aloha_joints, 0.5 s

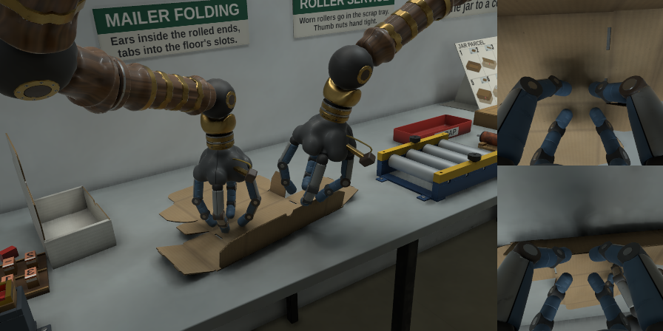R joints 42 77 -129 113 41 -49 40, 566 -100 889, 25 20 -95, 55 77 31, 43, tips 0 -31 179, 32 0 179, 0 31 179, -31 0 179. L joints 26 57 -103 77 59 -72 22, 663 54 825, 1 1 -100, -79 61 0, 46, tips 0 31 179, 32 1 179, -3 -34 181, -36 0 183. Torso joints 526. Base. Camera -94 362 1283, 83 -41 -38, -47 -88 -8
[0.459, 1.001, -1.797, 1.350, 1.025, -1.263, 0.391, 0.24, 0.000, 0.031, 0.179, 0.032, 0.001, 0.179, -0.003, -0.034, 0.181, -0.036, 0.000, 0.183, 0.732, 1.338, -2.257, 1.974, 0.723, -0.862, 0.702, 0.22, 0.000, -0.031, 0.179, 0.032, 0.000, 0.179, 0.000, 0.031, 0.179, -0.031, 0.000, 0.179, 0.526, 0.000, 0.000, 0.000]

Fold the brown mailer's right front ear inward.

[0.455, 0.981, -1.783, 1.306, 1.063, -1.248, 0.338, 0.22, 0.000, 0.032, 0.179, 0.032, 0.000, 0.179, -0.001, -0.031, 0.179, -0.040, -0.002, 0.183, 0.733, 1.345, -2.257, 1.972, 0.745, -0.851, 0.691, 0.22, 0.000, -0.030, 0.179, 0.032, 0.000, 0.179, 0.000, 0.032, 0.179, -0.031, 0.000, 0.179, 0.527, 0.000, 0.000, 0.000]
